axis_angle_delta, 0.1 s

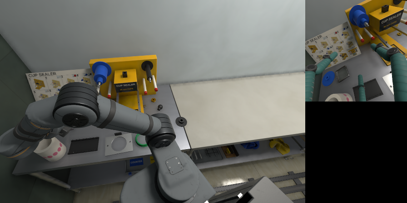R 566 253 282, 75 -40 -53, -26 -91 32, 116. Base. Head -31 48. Camera 7 129 805, 57 -34 -75, -51 -86 0

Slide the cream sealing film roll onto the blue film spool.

position: -0.9 3.6 -0.8; rotation: 0.67 0.71 -0.21 9.4; gripper: 12.6
base: 0.0 0.0 0.0
